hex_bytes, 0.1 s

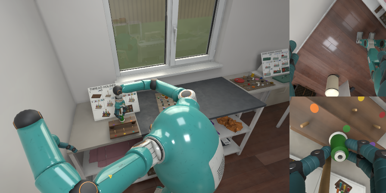R -230 768 887, -3 100 -2, -64 -3 -77, 21, tips 0 -18 145, 12 19 146, -12 20 147. L -383 533 340, 0 100 0, 60 0 80, 126, tips 0 75 145, 12 -74 147, -12 -74 147. Base. Camera 892, -3 56 83, 100 6 0

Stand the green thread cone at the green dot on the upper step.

8017FF808800800800F4580079383580083F815800851826800800800800800800000800800800800800800800800800800800800
